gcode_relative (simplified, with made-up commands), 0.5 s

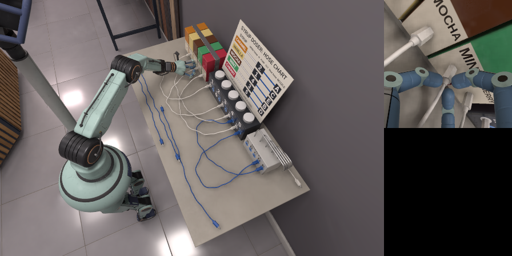R 671 436 56, 91 -1 -42, 20 -87 45, 14, tips 0 -17 133, 12 7 131, -13 7 132. Base. Camera 247 -498 1086, 19 45 -87, 92 -40 -1

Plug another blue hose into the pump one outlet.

G91 G1 X-58.9 Y-33.5 Z28.6 A-0.1 B1.6 C6.0 S31.8
M100 (thumb) 0.0 -1.2 -0.2
M100 (index) 1.3 1.1 0.0
M100 (middle) -1.7 1.3 0.0
